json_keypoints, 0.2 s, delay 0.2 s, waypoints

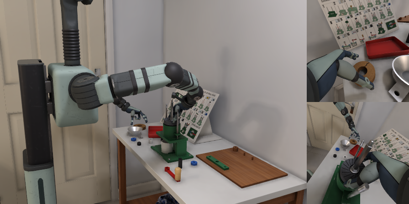R 515 13 178, -42 15 -90, 33 94 0, 71, tips 13 -2 104, 20 82 105, 5 82 105, -8 37 47. L 502 434 41, 5 -56 -83, -100 -2 -5, 81, tips 13 10 103, 20 -87 105, 6 -90 105, -8 -33 55. Base. Camera -131 -1227 609, 39 89 -24, 92 -40 0
{"right": {"points": [565.2, -4.4, 285.7, 499.8, -29.8, 178.3, 530.1, 56.1, 178.1], "thumb": [12.7, -1.7, 104.2], "index": [20.1, 81.8, 105.1], "middle": [4.8, 81.9, 105.0], "ring": [-8.2, 36.6, 47.2]}, "left": {"points": [495.3, 501.2, 140.3, 451.5, 432.8, 38.7, 551.9, 434.6, 44.0], "thumb": [12.7, 10.0, 103.4], "index": [20.2, -87.2, 105.0], "middle": [5.6, -89.8, 105.1], "ring": [-8.3, -33.5, 55.0]}, "base": [0.0, 0.0, 0.000]}

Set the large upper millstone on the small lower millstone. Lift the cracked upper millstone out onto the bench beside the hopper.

{"right": {"points": [565.6, -3.9, 274.8, 502.7, -22.4, 167.2, 528.2, 49.9, 167.2], "thumb": [14.3, 19.3, 104.3], "index": [18.8, 70.4, 106.2], "middle": [4.8, 72.7, 104.9]}, "left": {"points": [461.1, 480.3, 195.1, 441.0, 418.3, 87.2, 517.1, 418.0, 100.9], "thumb": [12.9, -6.4, 104.7], "index": [20.0, -75.7, 105.0], "middle": [5.5, -73.5, 105.1], "ring": [-8.3, -33.5, 54.9]}, "base": [0.4, 0.0, 0.000]}
